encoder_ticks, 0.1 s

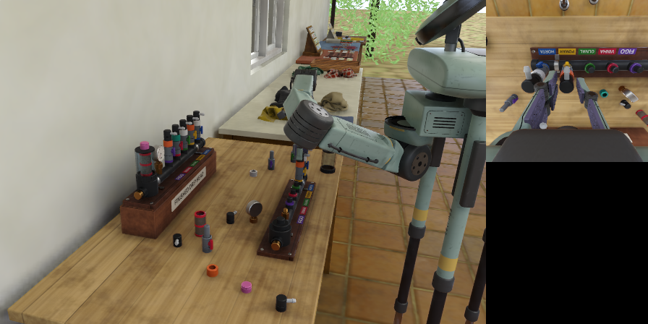R joints -37 110 68 127 61 94 -85, 513 -183 966, -1 0 -100, 16 99 0, 34. Torso joints 616. Base. Camera 559 1189 1459, 10 -93 -36, -99 -12 2
1622,3297,2827,3493,2742,3118,1081,34,616,0,0,2048

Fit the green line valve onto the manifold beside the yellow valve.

1632,3326,2803,3458,2708,3133,1061,34,616,0,0,2048
